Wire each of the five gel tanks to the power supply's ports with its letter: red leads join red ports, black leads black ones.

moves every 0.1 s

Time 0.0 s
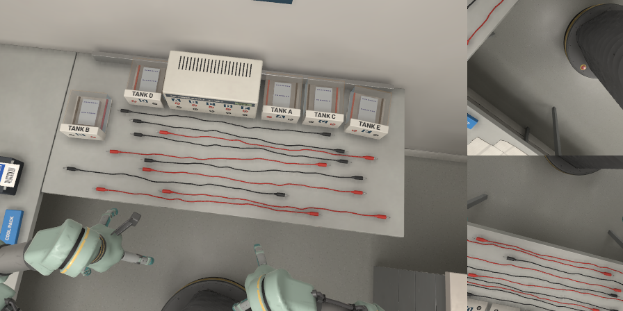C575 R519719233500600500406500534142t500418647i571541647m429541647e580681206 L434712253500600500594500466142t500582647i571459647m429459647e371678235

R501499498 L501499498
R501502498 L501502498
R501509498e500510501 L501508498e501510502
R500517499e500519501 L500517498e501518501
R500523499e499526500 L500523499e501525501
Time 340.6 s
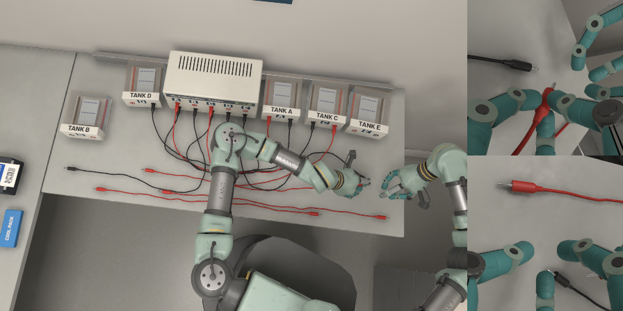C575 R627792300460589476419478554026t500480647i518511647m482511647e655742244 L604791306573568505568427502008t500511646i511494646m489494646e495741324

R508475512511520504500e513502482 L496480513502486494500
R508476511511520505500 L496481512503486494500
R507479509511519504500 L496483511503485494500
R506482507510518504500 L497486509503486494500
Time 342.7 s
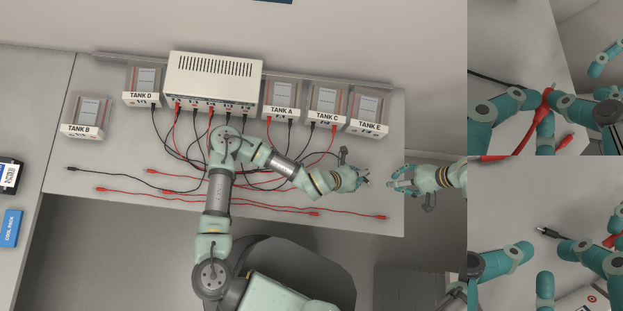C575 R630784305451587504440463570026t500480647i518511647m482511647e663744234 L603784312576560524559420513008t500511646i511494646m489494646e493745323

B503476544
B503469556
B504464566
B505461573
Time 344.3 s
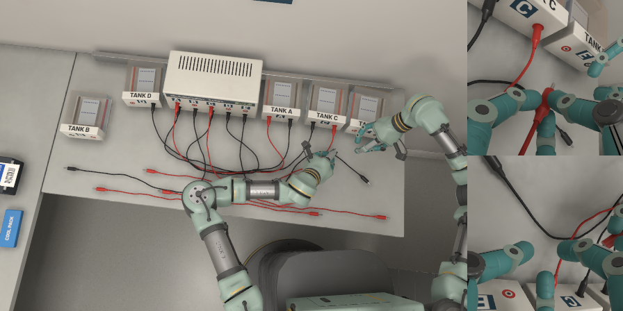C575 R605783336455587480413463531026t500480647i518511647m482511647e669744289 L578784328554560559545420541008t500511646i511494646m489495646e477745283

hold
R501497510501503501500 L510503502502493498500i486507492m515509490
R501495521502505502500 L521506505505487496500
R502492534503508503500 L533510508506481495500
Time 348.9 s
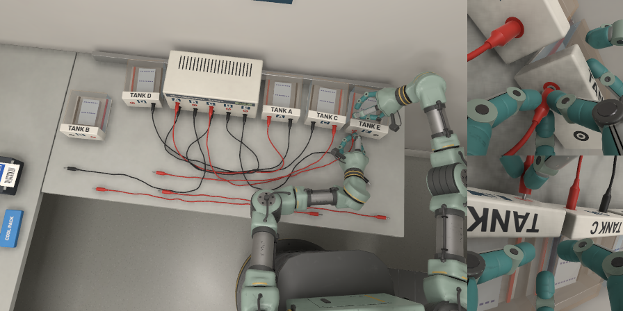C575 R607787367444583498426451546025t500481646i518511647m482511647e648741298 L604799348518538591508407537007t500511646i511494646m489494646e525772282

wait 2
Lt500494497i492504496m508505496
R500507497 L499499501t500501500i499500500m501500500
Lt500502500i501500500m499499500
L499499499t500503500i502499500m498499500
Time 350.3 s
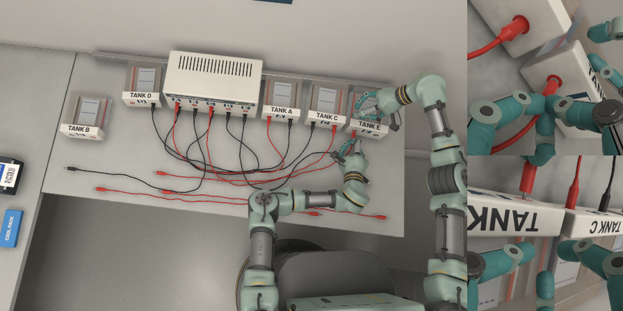C575 R607787367443582498426451546025t500481646i518511647m482511647e648741298 L603798344519541589509409540000t500506643i506497643m494497643e523773282

L500499500t500488493i484509488m517509488
L500499503t500504502i501499501m499499501
R500508496 L500499507t500493496i487507492m513507492
R499509496 L499498511t500483489i475514480m524514480
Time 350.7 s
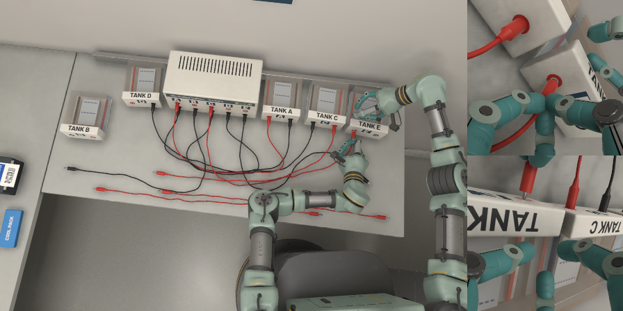C575 R607787367444583498426451546025t500481646i518511647m482511647e648741298 L603798344519541589509409540000t500508644i506496644m494496644e523773282

Rt500483504 L499498513t500478485i471517474m528517474
L499497514m527516475
L499498514500500500500t500481487i474516477m526516477
L499498514
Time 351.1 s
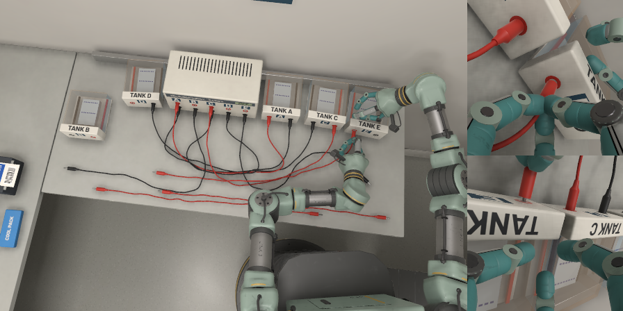C575 R607787367444583498426451546025t500481645i518511647m482511647e648742298 L604798345519541589509409540000t500505643i505496643m495496643e523772282

Lt500482488i474516478m526515478
hold
Li475515478m525515478
hold
Lt500483488i475515479m525515479
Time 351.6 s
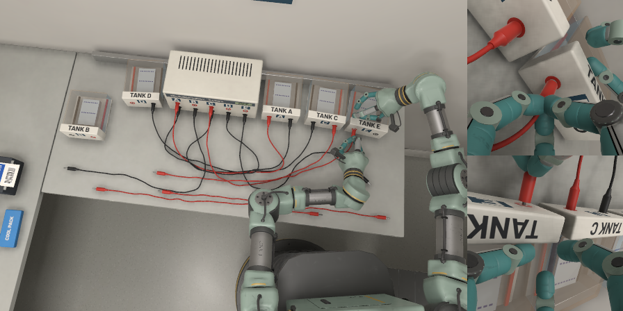C575 R607788367444583498426451546025t500481645i518511647m482511647e648741298 L604798346520542589509409541000t500505643i505496643m495496643e523772283

hold
L499498509
R499510496t500483506 L499498511
R498511495 L500498514
R498512495
Rt500482506 Lt500484489i476515480m524514480
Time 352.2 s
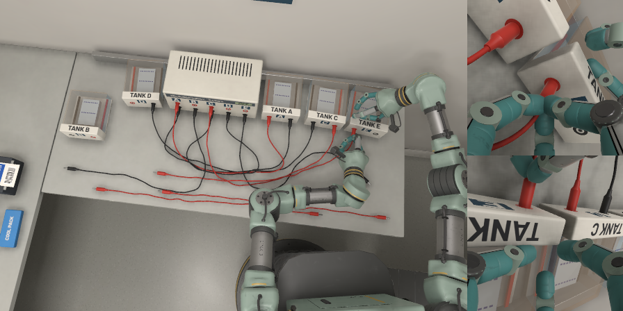C575 R607788367444583498426451546024t500483645i518511647m482511647e648742298 L604798347520542589509409541000t500505643i505496643m495496643e523771283

Rt500481506 L499498510t500487492i480513484m520513484
Lt500486491i479513483m521513483
Rt500480507 Li478514482m522514482
Lt500485490i477514481m523514481
Rt500479507 Lt500484489i476515480m524515480
Lm524515479
R497509497t500478507 L499498509t500485490i477514482m523514482
R499502498t500478506 L499498503t500492495i485510489m515510489
R500496499t500477506 L499499497500500500500t500505501i500501499m500501499
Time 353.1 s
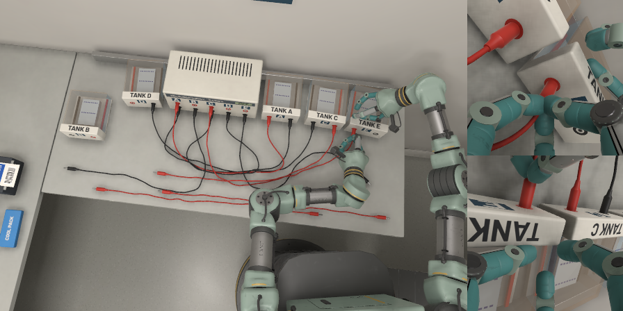C575 R607788367444583498426451546024t500482646i518511647m482511647e648742298 L604798347520542589509409541000t500505643i505496643m495496643e523771283

R501495498 L498498493t500514504i511495503m489494503
R502494497 L497495489499500500500t500514503i513493503m487493503
R503484496t500483504 L497483485i513492503m488493503
R503474495t500487503 L497472485t500504501i506496502m494497502
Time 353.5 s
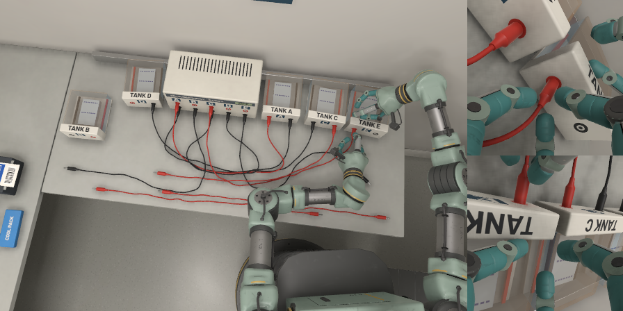C575 R607786367444583497426451546030t500474648i518511647m482511647e649741298 L603798346519542589509409541020t500519646i515491646m485491646e523772283

R501474496t500491502 L498473489i501499501m499499501
R499479495t500498501 Li499501500m501500500
Rt500508499 L498490496
Rt500514497
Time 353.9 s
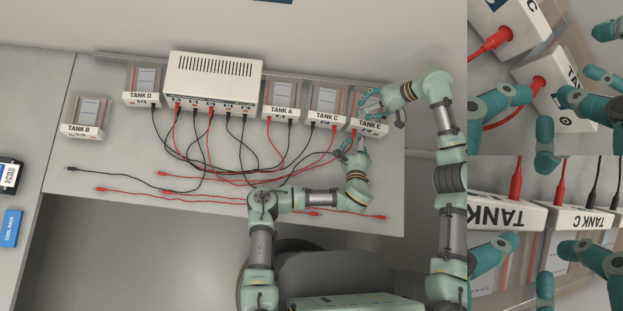C575 R608780367444583497426451546036t500464651i518511647m482511647e650738298 L603791343519543588509410542026t500521647i519489647m481489647e522771283

Rt500513496
hold
R499498498
hold
hold
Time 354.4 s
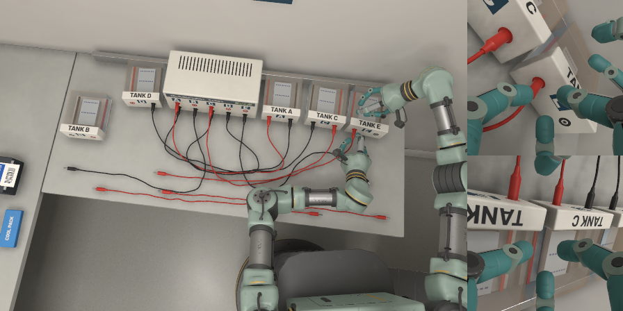C575 R608779367444583497426451546026t500479647i518511647m482511647e650738298 L603791343519543588509409541026t500521647i518490647m482489647e522771283

L500498498
hold
hold
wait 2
Le499489506
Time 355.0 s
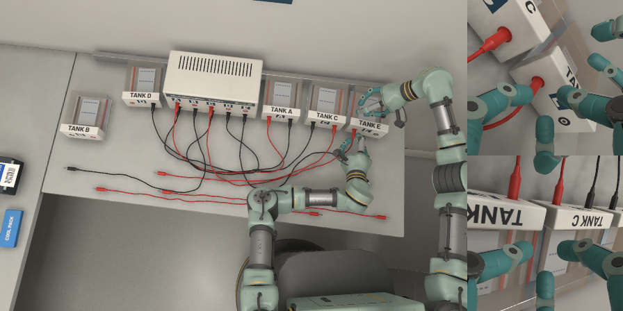C575 R608779367444583497426451546026t500479647i518511647m482511647e650738298 L603791343519543588509409542026t500521647i518490647m482489647e522771283

Le499474513
Le499460519
L499499498e502450521
Le505445520
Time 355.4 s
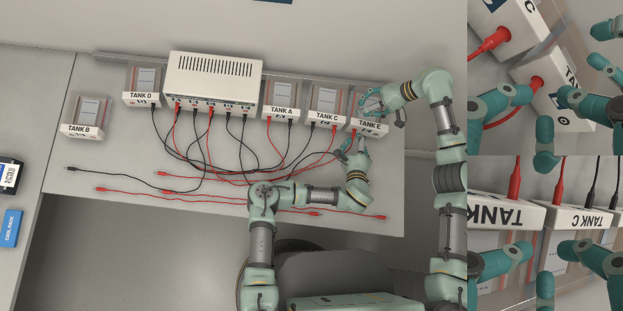C575 R608779367444583497426451546026t500479647i518511647m482511647e650738298 L603791343520542589509409541026t500521647i518490647m482489647e522762287

Le509442518
Le513440515
Le518442511
Le522442507
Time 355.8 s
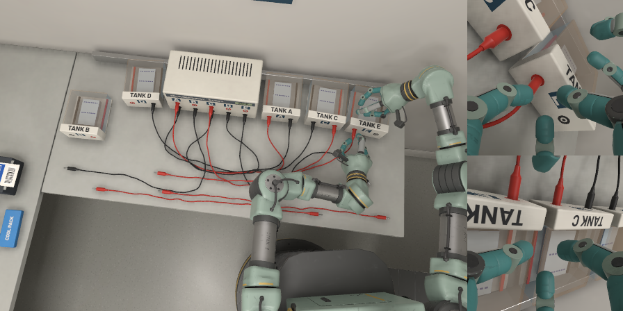C575 R608779367444583497426451546026t500479647i518511647m482511647e650738298 L604791342520542589509409541026t500521647i518490647m482489647e525745292

Le524444504
Re495498502 L497498500e520457500
Le513474500
hold
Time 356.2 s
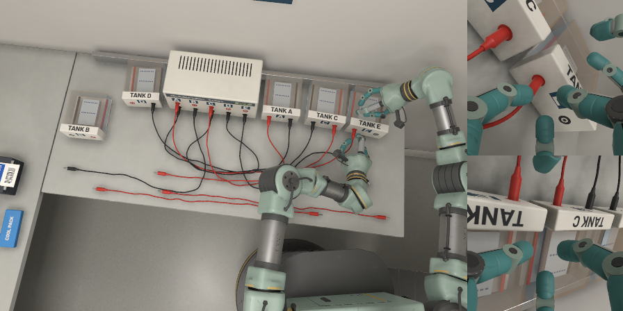C575 R608779367444583497426451546026t500479647i518511647m482511647e650738298 L603791342520542589509409541026t500521647i518490647m482489647e531731293

hold
hold
hold
R499494497 L496496486500507501500
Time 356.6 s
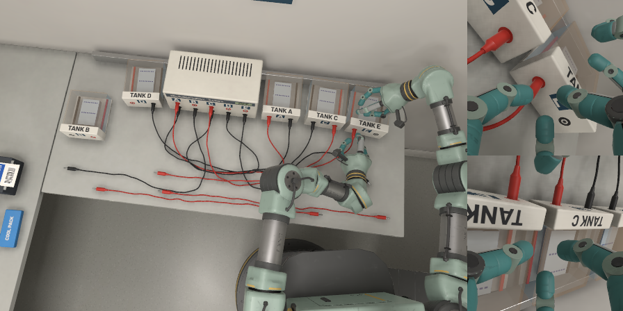C575 R608779367444583497426451546026t500479647i518511647m482511647e650737298 L603791342519542588509409541026t500521647i518490647m482489647e531730293

R499489497 L493494473499514502500
R499483497 L489492459499520503500
R498480497 L487491452499523503500
R499478497 L486491447499524503500
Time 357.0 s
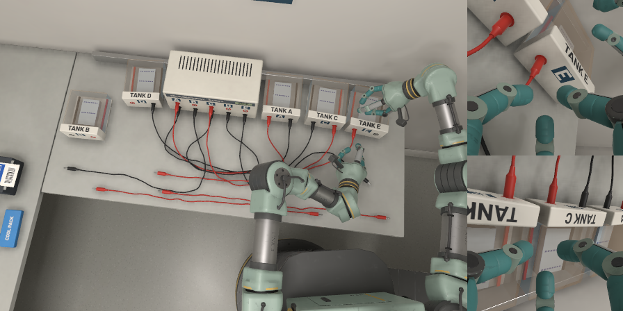C575 R608775367444583497426451546026t500479647i518511647m482511647e650736298 L601789331535544583520410539026t500521647i518490647m482489647e524726294

R499477498 L487490446499525503500e469478500
R499476498 L487490445498525504500
R499476497 L487489445498525504500
R499476497 L486490445498525504500
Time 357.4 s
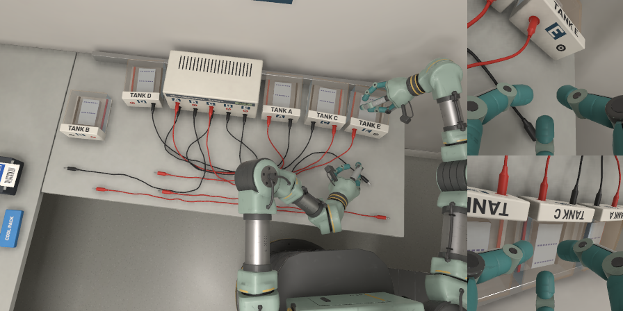C575 R608769367444583497426451546026t500479647i518511647m482511647e650732299 L598786315553547570533412534026t500521647i518490647m482489647e515719294

R499478497 L486490446499525503500
R499481497 L488491451499525503500
R498484498 L489492457499523503500
R499489497 L493494470499517503500
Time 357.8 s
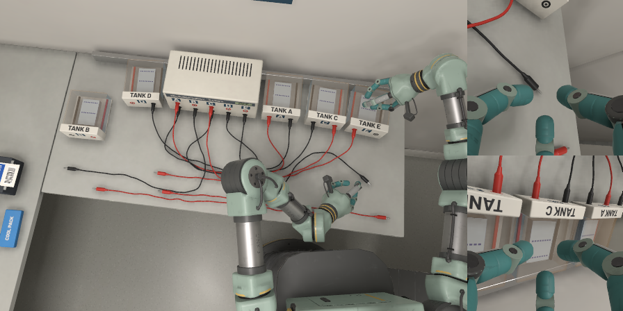C575 R608764367444583497426451546026t500479647i518511647m482511647e649728299 L595784302566549557542413526026t500521647i518490647m482489647e507713293

L496496482499511502500
hold
hold
hold
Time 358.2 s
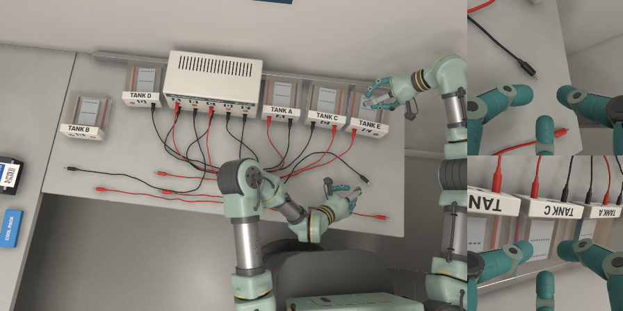C575 R608762367444583497426451546026t500479647i518511647m482511647e649728299 L595784297570551550546414523026t500521647i518490647m482489647e504710292

hold
hold
hold
R498498497
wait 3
B500500499
B499495489
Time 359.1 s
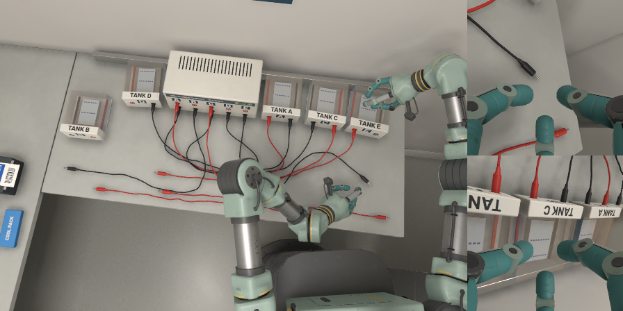C575 R608762367444583497426451547026t500479647i518511647m482511647e649728299 L595784297570551549546414523026t500521647i518490647m482489647e504710292

B498487472
B496479454
R506499496 L505499498 B495475446
B495476448
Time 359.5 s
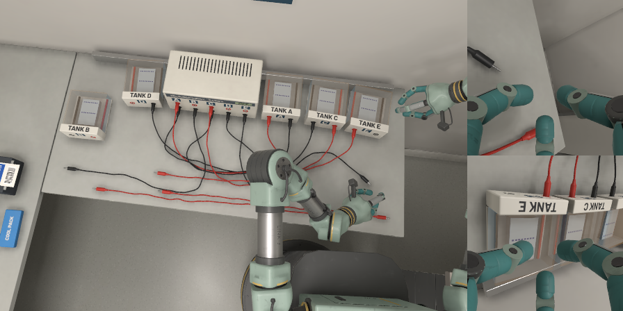C575 R638762360444583504433451556026t500479647i518511647m482511647e667728289 L616784292576551540549414517026t500521647i518490647m482489647e523710298

B497481461
B499491480
hold
hold
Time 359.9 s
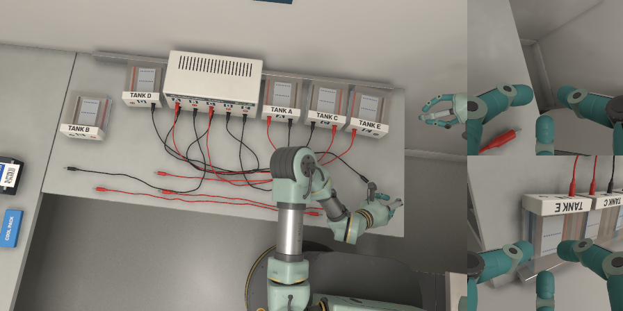C575 R650762355444582508436451559026t500479647i518511647m482511647e678728282 L625784289578551536550415514026t500521647i518490647m482489647e534710301

hold
hold
hold
hold
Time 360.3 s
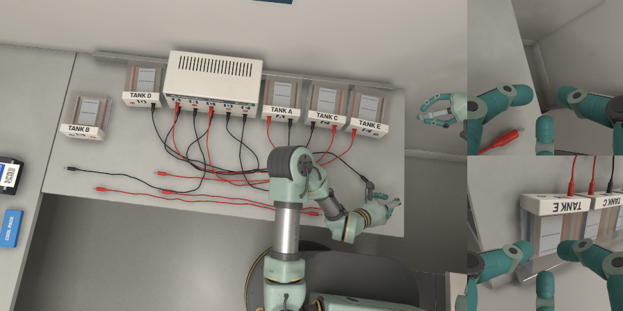C575 R649762356444583507436451559026t500479647i518511647m482511647e678728282 L624784290578551536549414514026t500521647i518490647m482489647e534710301

hold
hold
hold
hold
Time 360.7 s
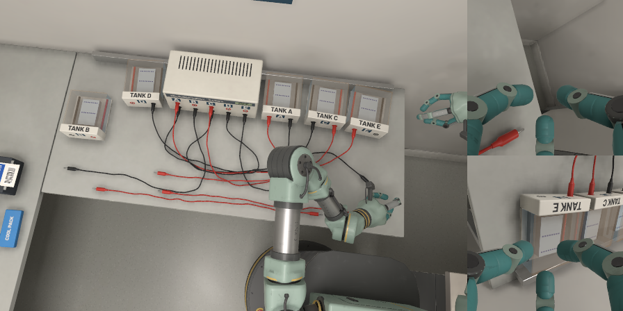C575 R649762356444583507435451559026t500479647i518511647m482511647e678728282 L624784290578551536549414514026t500521647i518490647m482489647e534710301

hold
hold
L487494501500507501500
L474489503500515502500
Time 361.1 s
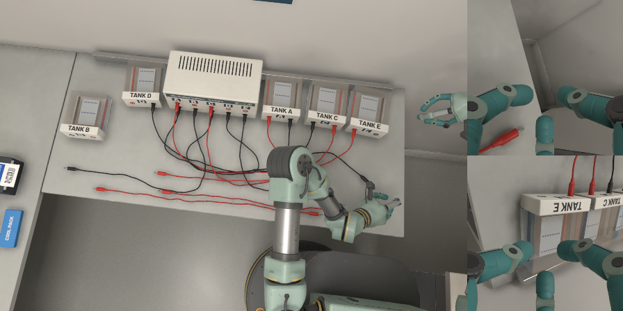C575 R649762356444583507436451559026t500479647i518511647m482511647e678728282 L624784289578551535550414514026t500521647i518490647m482489647e534710301

L460484505499521503500
L453481506499524504500
L449481508499526504500
L448482511499526504500
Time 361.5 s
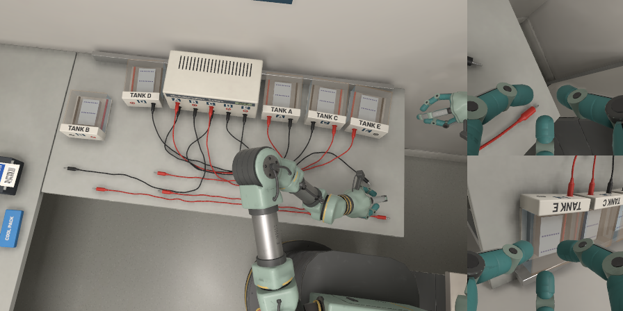C575 R649762356444583507436451559026t500479647i518511647m482511647e678728282 L610778291583554514555416501026t500521647i518490647m482489647e513700297

L449486516499526504500
L451491522499526505500
L460500531499526505500
L470509538499526505500
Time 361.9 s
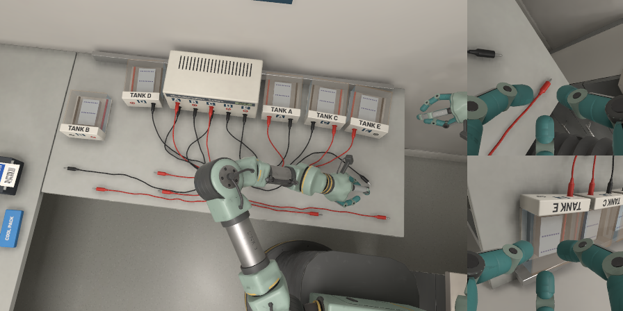C575 R649762355444583507436451559026t500479647i518511647m482511647e678728282 L598776297582557495557418488026t500521647i518490647m482489647e492703290

L488518541499526505500
L505523540499526505500
L520527535498526504500
L531528530498526504500
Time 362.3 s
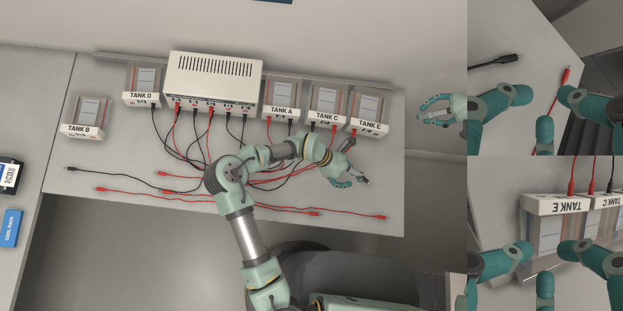C575 R649762356444583507435451559026t500479647i518511647m482511647e678728282 L597784310573562470555421472026t500521647i518490647m482489647e495717294

L536530525499525504500
L537530522499525504500
L532533517499523503500
L524532513499520503500
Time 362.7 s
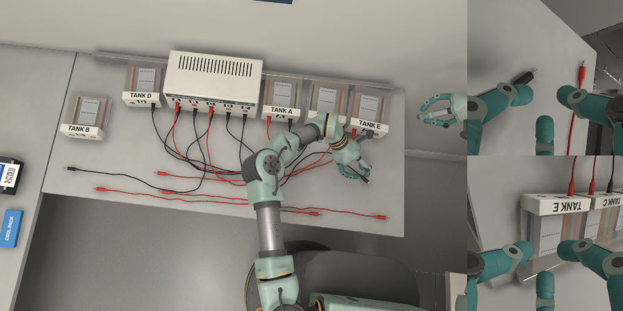C575 R649762356444583507435451559026t500479647i518511647m482511647e678728282 L607794317560564452549423459026t500521647i518490647m482489647e519727302

L515524507
L507513503500507501500
hold
hold
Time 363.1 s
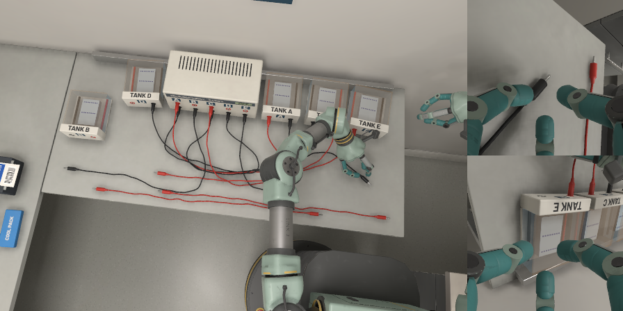C575 R649762356444583507436451559026t500479647i518511647m482511647e678728282 L610798318555564446546423455026t500521647i518490647m482489647e531733302

hold
hold
L502505495
L506510492
L508513489501501499500e510508499
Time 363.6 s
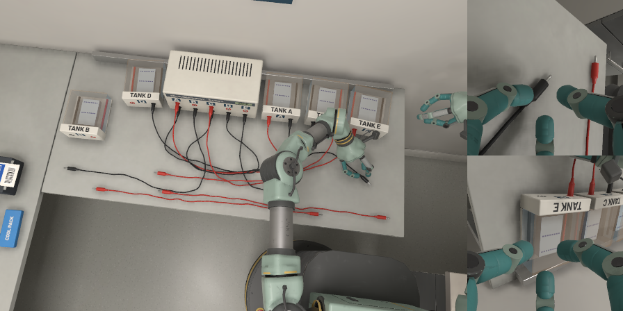C575 R649762356444583507436451559026t500479647i518511647m482511647e678728282 L610800317555564446546423455026t500521647i518490647m482489647e532734302

L509513488e512509500
L508511489
L507509490t500497500i497502500m503502500
L505507493500500500500t500496499i495502498m505503498
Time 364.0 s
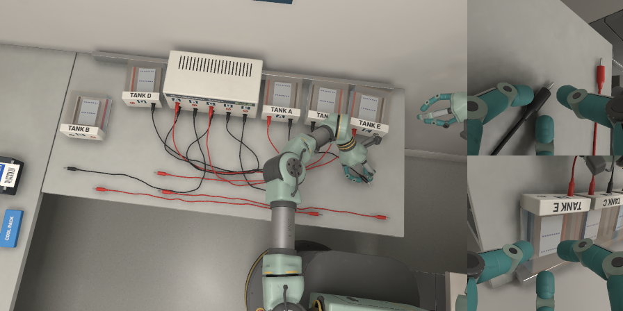C575 R649762356444583507436451559026t500479647i518511647m482511647e678728282 L613804315555564446545423454025t500520647i518490647m482490647e534736302

L502504495t500497500i497501500m502502500
L500502497t500497499i497502499m504502498
L499500498t500501500i501499500m499500500
Lt500501500i501500500m499500500
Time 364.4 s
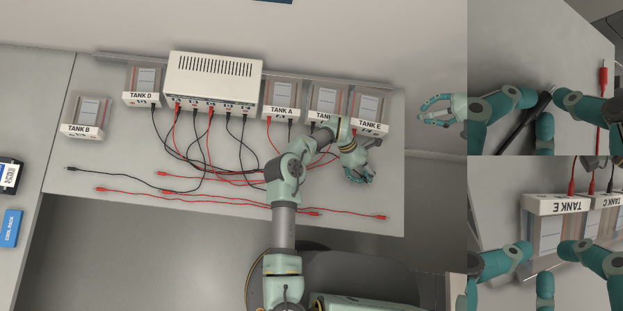C575 R649762356444583507436451559026t500479647i518511647m482511647e678728282 L614805314555564446545423454017t500517646i514492646m486492646e534737302

Lt500500501i500500501m499500500
Lt500496498i495503498m505502498
Lt500497500i498501500m502501500
Lt500497500i497501500m502501501
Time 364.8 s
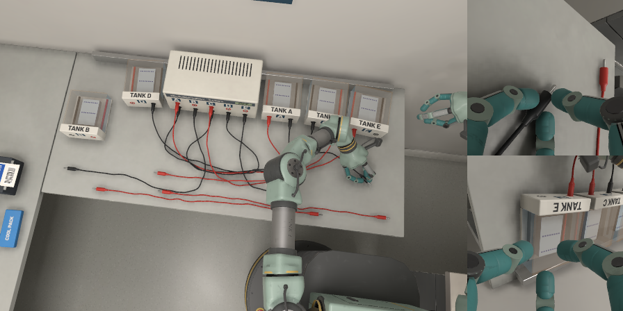C575 R649762356444583507436451559026t500479647i518511647m482511647e678728282 L614805314555564446545423454014t500515645i513493646m487493645e534737302

Lt500501500i499500500m500499500
Lt500498498i495503497m504502497
Lt500495497i491505495m508504495
Lt500494497m509505495
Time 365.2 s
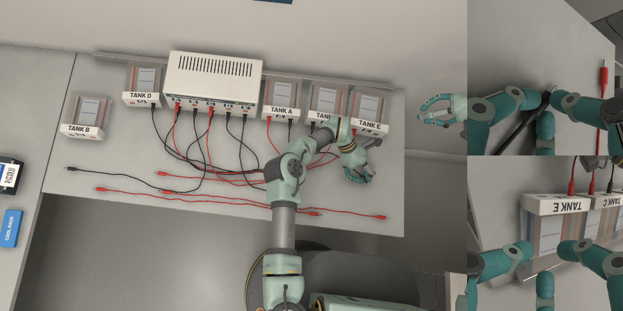C575 R649762356444583507436451559026t500479647i518511647m482511647e678728282 L614805314555564446545423454010t500512644i512495645m488494645e534737302

Lm508504496
hold
Lm508502497
hold
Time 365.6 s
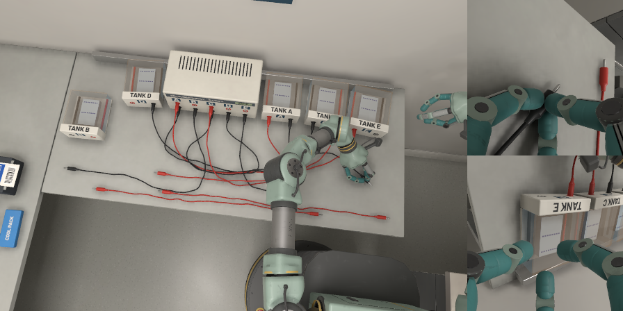C575 R649762356444583507436451559026t500479647i518511647m482511647e678728282 L614805314555564446545423454006t500509642i511497644m488496644e534737302

hold
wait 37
L497498500
L493497504
L489497508
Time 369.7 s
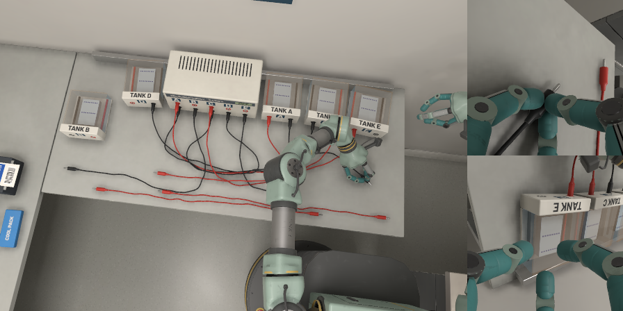C575 R649762356444583507436451559026t500479647i518511647m482511647e678728282 L614805314555564446545423454006t500508642i511497644m488496644e534737302

L486497512
L486498511500499500500t500501501i493500497m506501497
Lt500505502i498498499m501498499
Lt500510504i504494502m496495502
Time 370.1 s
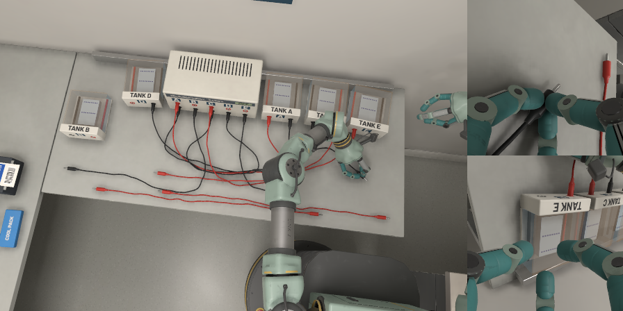C575 R649762356444583507436451559026t500479647i518511647m482511647e678728282 L610805318555564446546423455006t500509643i511497644m488496644e533737302

Lt500511503i506493502m495494502
Lt500507502i506494502m495495502
Li504497501
hold
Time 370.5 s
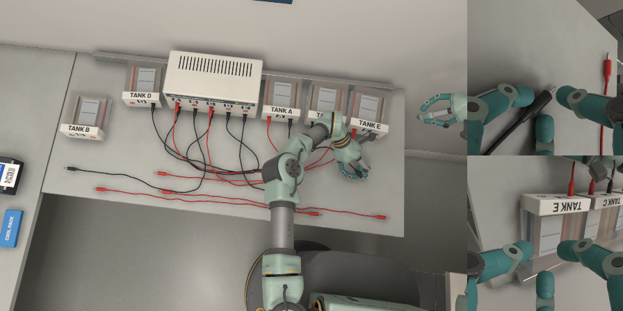C575 R649762356444583507436451559026t500479647i518511647m482511647e678728282 L609805318555564447546423455025t500520647i518489647m482490647e533737302

hold
L495493503
L487483510
L484478514
L487481510i500501500
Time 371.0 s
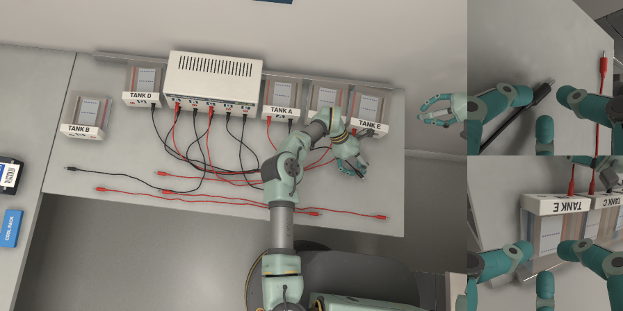C575 R649762356444583507436451559026t500479647i518511647m482511647e678728282 L607802321555564447546423455026t500520647i518489647m482489647e532736302

hold
hold
L498497499
hold
hold
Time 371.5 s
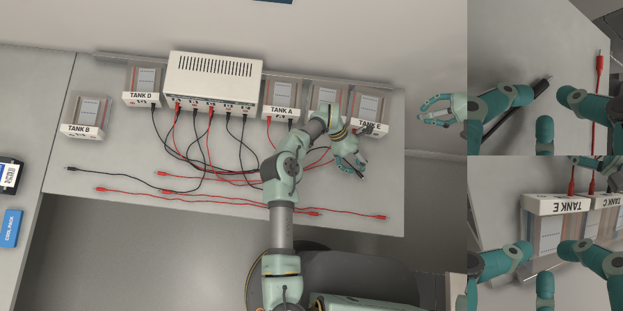C575 R649762356444583507436451559026t500479647i518511647m482511647e678728282 L605799322555564447546423455025t500520647i518490647m482489647e532734302

R493503490502499497500
R488507483504498494500 L499498499501500501500
R484512476505498491500
R481515470506497489500 L499498499502500502500
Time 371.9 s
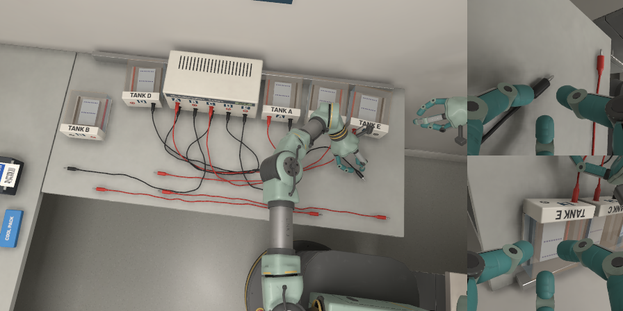C575 R647764353448585509433453557026t500479647i518511647m482511647e684732279 L605799323555565447546424455025t500520647i518490647m482489647e532734302

R475519463507496487500 L498498498
R470523456508495485500 L498497499502499502500
R464527450509495484500 L497497499502499502500
R461530445510495482500 L498496500502499502500
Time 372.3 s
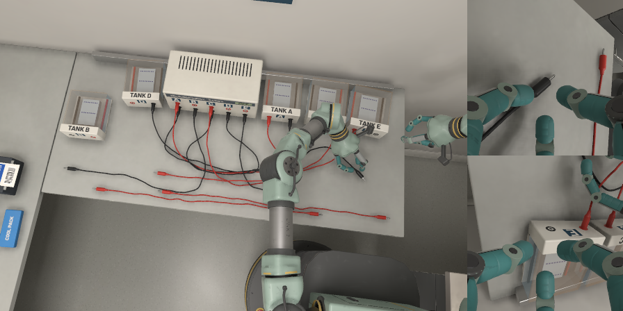C575 R639772339463592515423460549026t500479647i518511647m482511647e693738272 L605799323554567449548426453025t500520647i518490647m482489647e531733302

R459532442511494482500 L498497500502499502500
R459534441511494481500 L498497500502499502500
R459535442511493481500 L498497500503499502500
R460537444511494481500 L498497500503498503500
